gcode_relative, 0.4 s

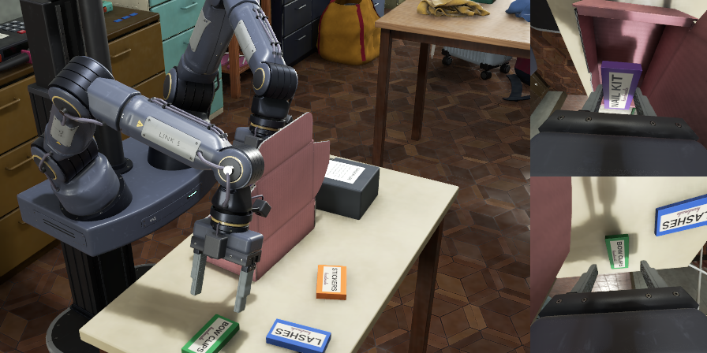R 596 -328 862, 4 -36 -93, 100 9 0, 78. L 477 -73 897, 2 -38 -92, 100 3 0, 53. Base. Camera 1189 -976 1594, -52 69 -50, 81 59 -2

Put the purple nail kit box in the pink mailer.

T1 G91 G1 X2.5 Y-17.1 Z-47.3 A0.1 B0.1 C-0.5 S47.0
T2 G91 G1 X5.4 Y-2.1 Z-71.0 A-0.5 B-0.1 C-0.5 S51.0
